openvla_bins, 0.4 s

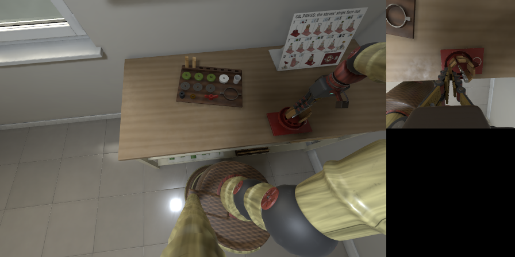R 484 -94 667, 0 36 93, 99 -11 4, 6. Base. Camera 779, 0 -36 -93

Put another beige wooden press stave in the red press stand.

128 133 141 128 128 128 0 128 128 128
